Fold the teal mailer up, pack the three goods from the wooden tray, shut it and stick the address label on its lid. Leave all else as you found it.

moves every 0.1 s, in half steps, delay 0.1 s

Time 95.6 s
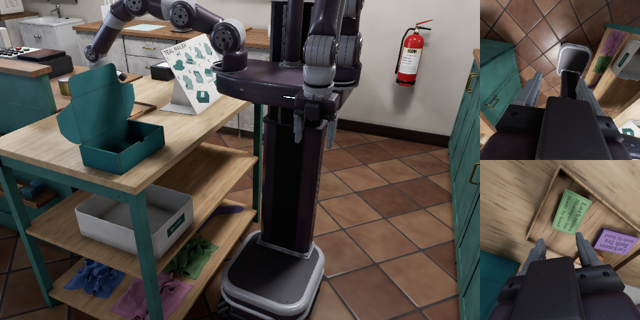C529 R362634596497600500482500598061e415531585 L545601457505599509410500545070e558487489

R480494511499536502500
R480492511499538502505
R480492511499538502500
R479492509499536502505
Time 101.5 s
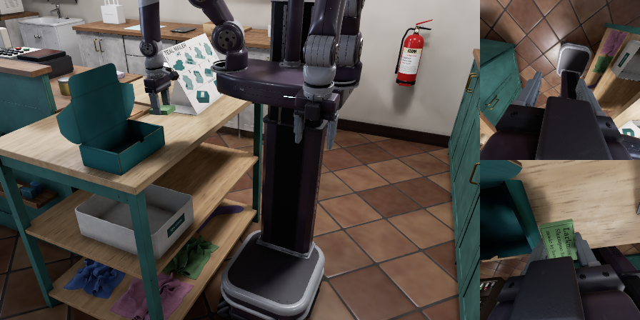C529 R424624564506600499538499592055e436498566 L545601457505599509411501545070e558487489

R445496405500502507500
R445496405500502507500
R446498403499502509500
R444498402499502509500
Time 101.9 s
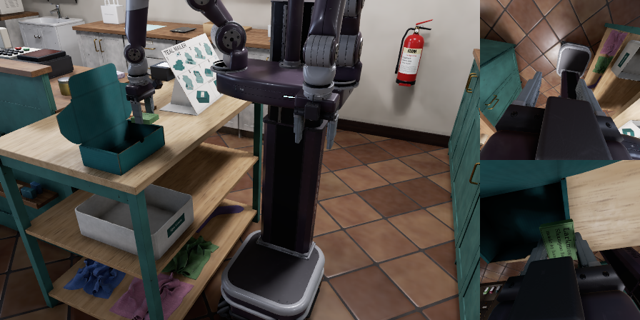C529 R414624547501600501540499592055e435500555 L545601457505599509411501545070e558487489

R445498405500502507500
R445500408500502507500
R447514416
R452530429499500504500
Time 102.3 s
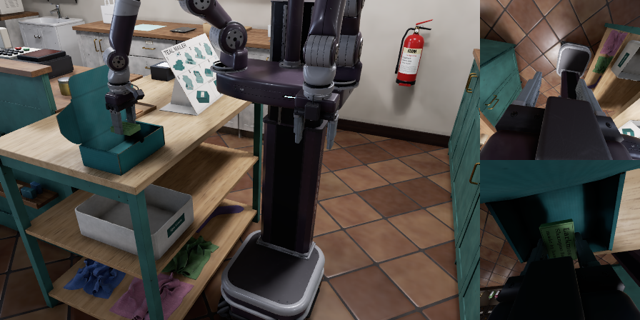C529 R402625527497600502541500591055e434505542 L545601457505599509410500545070e558487489

R468552458
R489570485
R500576497
R502570501
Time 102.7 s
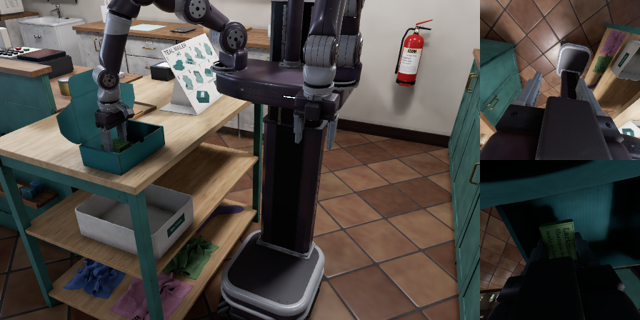C529 R397637519496600502541500591055e429516535 L545601457505599509410500545070e558487489

R502550501
R502530501
R501512498
R503502500
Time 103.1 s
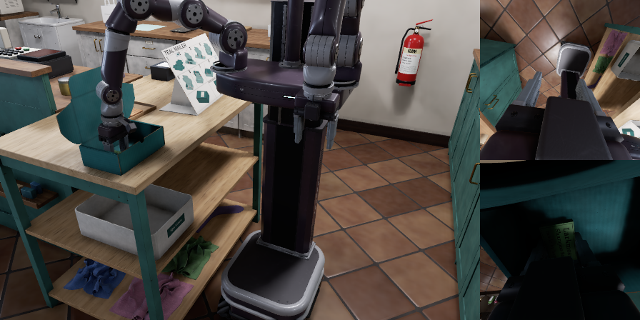C529 R397647519496600502541500591055e425526533 L545601457505599509410500545070e558487489

hold
hold
R502502501500502500511
hold
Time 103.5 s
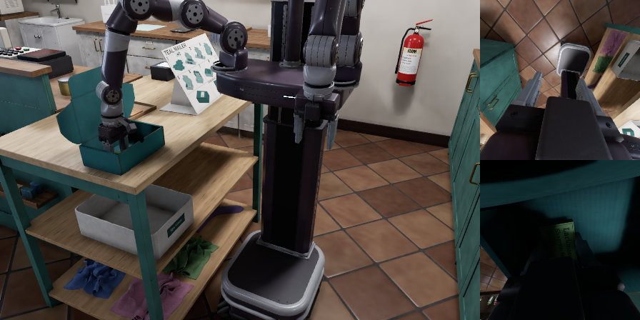C529 R397647519496600502541500591056e425526533 L546601457505599509410500545070e558487489

hold
hold
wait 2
R502490501
R502452501
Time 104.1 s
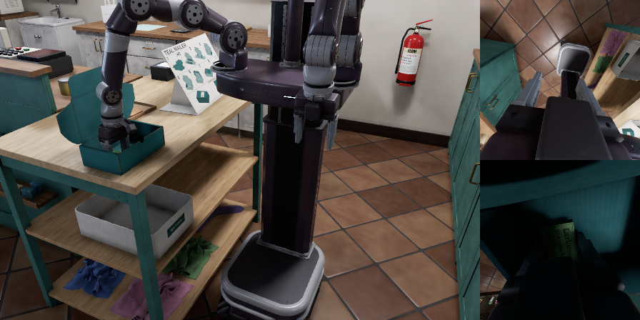C529 R397647519496600502542500591066e425526533 L545601457505599509410500545070e558487489

R505412503
R515394510
R525402523500498500504
R542436552498500496500
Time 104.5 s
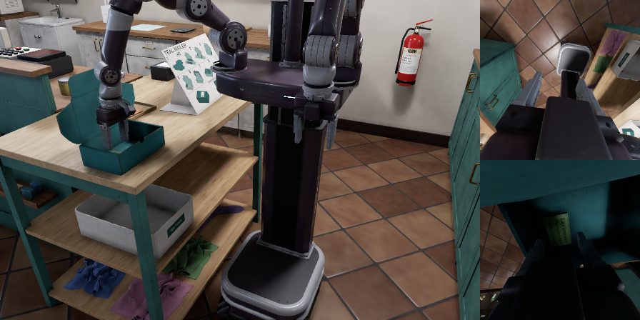C529 R399630521495600501541501591069e430514536 L545601457505599509411501545070e558487489

R552472579499500492503
R556490594499500492500
R557496599499500492504
R559498600499500492500
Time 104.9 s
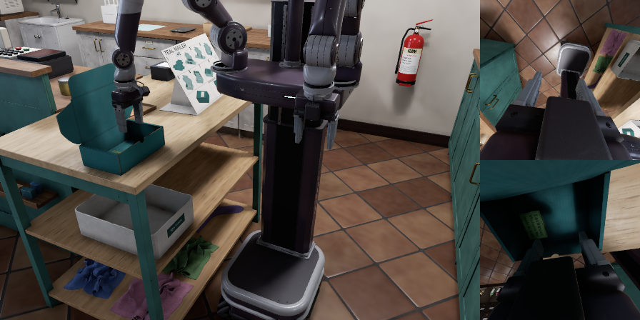C529 R409624537499600499541501591077e435503546 L545601457505599509410500545070e558487489

R560498599499500492504
R560496599499500492500
R559496600500502493504
R559498600500502493500e504490571
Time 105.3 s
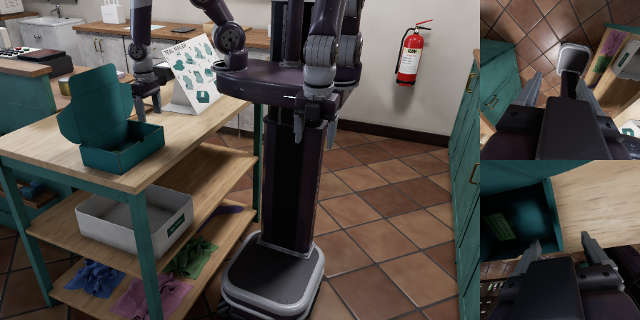C529 R422624560505600497542501591085e437499564 L546601457505599509410500545070e558487488

R557500599500500490505e505494577
R548500602500500490500e507500581
R531502605500500493500e508504582
R493504600503500500500e502510570
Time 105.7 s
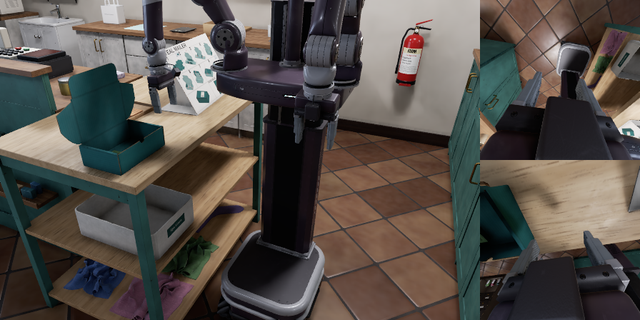C529 R430623579510599495542500591090e438498577 L545601457505599509410500545070e558487488

R454508590505500506500
R424510576506500509500
R411510564506500509500
R404510560507500510500
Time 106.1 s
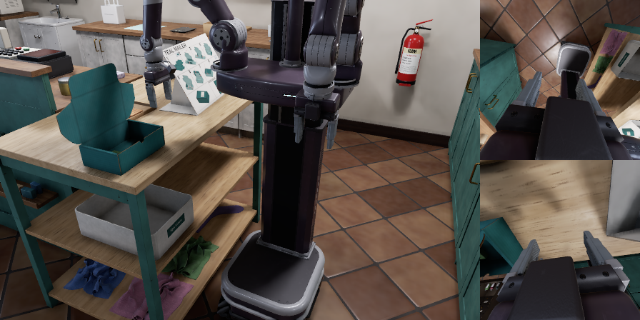C529 R419626597506600496542501591090e437501590 L546601457505599509410500545070e558487488

R404512560506500512500
R406514561
R410516561504502505500
R412520563
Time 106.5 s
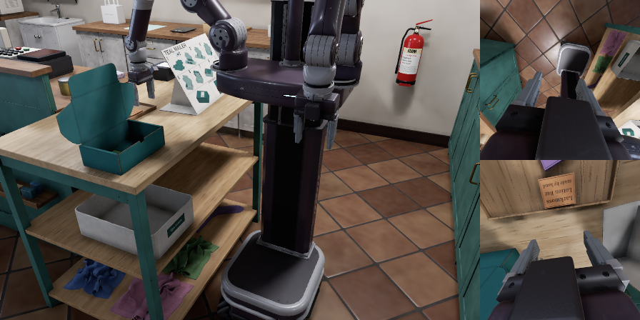C529 R398629609501600499542500591090e431509595 L545601457505599509410500545070e558487488

R420522558
R450514536
R482504515
hold
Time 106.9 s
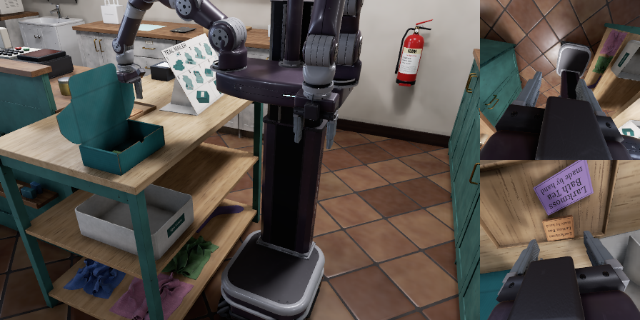C529 R384633618501600500543500590090e424521599 L545601457505599509410501545070e558487488

hold
R497526500499506502500
R493554503500512500500
R495560504
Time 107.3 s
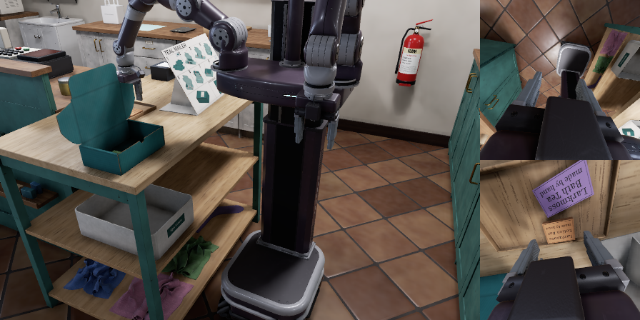C529 R384636618500600500545500589090e424523600 L546601457505599509410500545070e558487488

R497550500
R501532498
R503518500
R504508501
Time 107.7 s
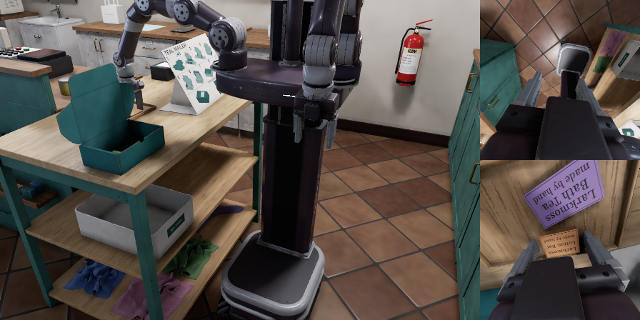C529 R383646618501600500547500588090e420533601 L545601457505599509410500545070e558487488

hold
hold
R500498500499500502479
hold
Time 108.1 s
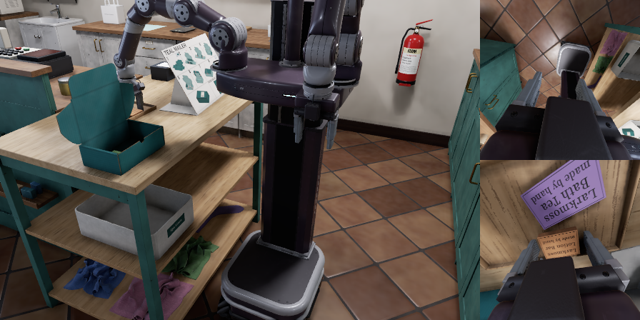C529 R383647619500600500547500588089e420533601 L545601457505599509410500545070e558487488

hold
hold
R503496500500500500490
hold
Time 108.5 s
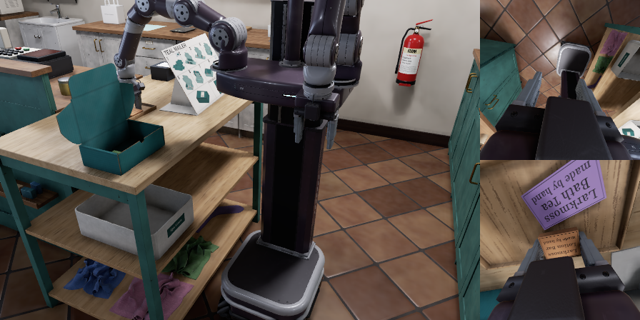C529 R383647619500600500547500588070e421533601 L545601457505599509410500545070e558487488

hold
hold
R504462498
R513428492
R537422472
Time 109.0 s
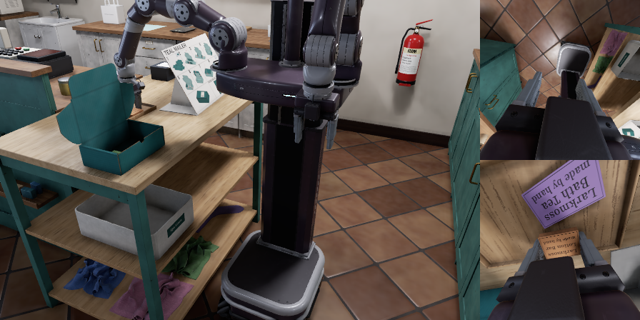C529 R383642618499600500547500588070e423526600 L545601457505599509410501545070e558487488

R562436451
R579450441498498496500
R589464440497498493500
R594476444497498490500
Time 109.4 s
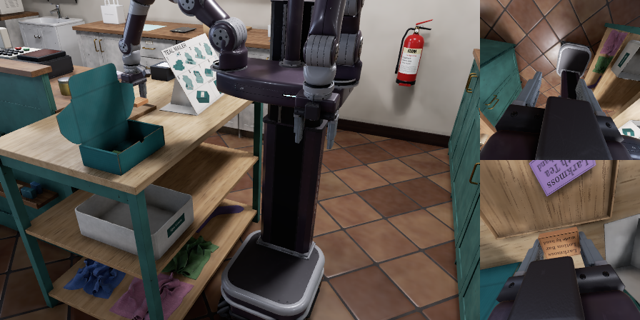C529 R397630608500600500547500588070e430510594 L546601457505599509410500545070e558487488

R598482444495498489500
R600484446494498488500
R601484444495498487500
R595486438495498487500
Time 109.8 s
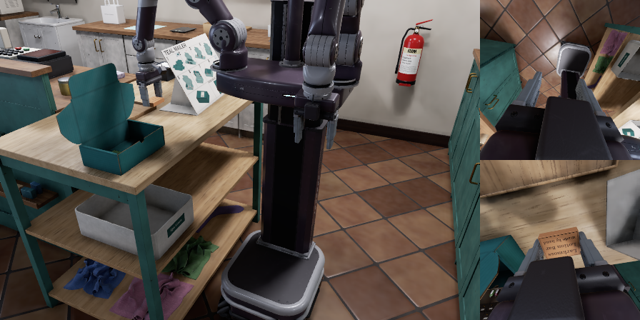C529 R414626599506600498546499589070e435504590 L545601457505599509411501545070e558487488

R584486430495498489500e509476467 Le502500501
R548488414496496495500
R510494402499496502500
R477496398501498506500
